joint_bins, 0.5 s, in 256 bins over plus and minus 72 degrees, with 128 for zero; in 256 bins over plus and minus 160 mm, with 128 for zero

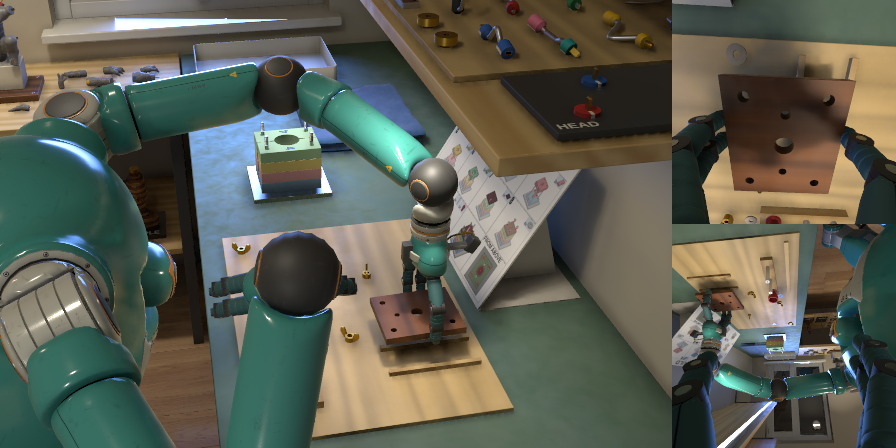R joints 41 67 39 128 132 -102 -105, 302 -243 332, 8 76 -64, -100 10 -1, 126, tips 0 -75 146, 12 74 147, -12 74 147. L joints 119 31 -100 67 -72 72 -36, 577 15 68, 0 1 -100, -6 -100 -1, 105, tips 0 62 146, 12 -60 147, -12 -60 147. Torso joints 416. Base. Camera 173 -983 877, 21 83 -52, 97 -25 0

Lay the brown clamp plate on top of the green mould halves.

128 128 128 128 128 128 128 255 128 128 128 128 128 128 128 128 128 132 164 123 162 126 125 125 182 128 128 128 128 128 128 128 128 128 128 128 128 128
